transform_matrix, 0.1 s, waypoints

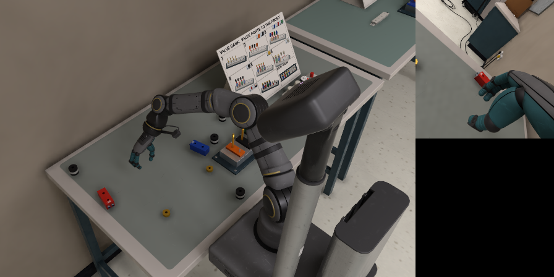R 542 120 113, 0 -1 -100, 12 99 -1, 35, tips 12 15 104, 20 63 105, 6 63 105. Base. Camera -266 627 1173, 49 -50 -71, -71 -71 0
matrix: -0.992 0.123 -0.001 0.542 0.123 0.992 -0.007 0.120 0.000 -0.007 -1.000 0.113; gripper: 0.035; thumb: 0.012 0.015 0.104; index: 0.020 0.063 0.105; middle: 0.006 0.063 0.105
base: 0.000 0.000 0.000

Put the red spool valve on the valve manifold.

matrix: -0.997 0.077 0.011 0.571 0.077 0.997 0.000 0.224 -0.011 0.001 -1.000 0.088
